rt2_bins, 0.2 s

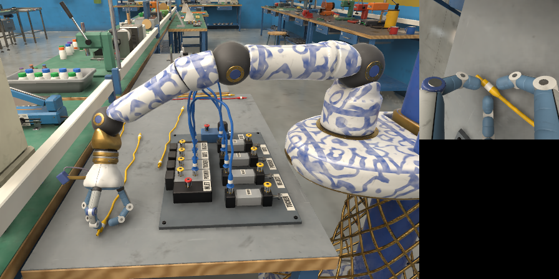R 705 181 806, 6 52 -85, -10 -85 -52, 28, tips 0 -23 132, 19 9 131, -20 9 131. Base. Camera 479 742 1309, -5 -89 -45, -100 6 -1

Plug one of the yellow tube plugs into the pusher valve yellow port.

0 128 128 128 128 128 128 212 128 132 128 125 127 128 131 126 128 128 128 128
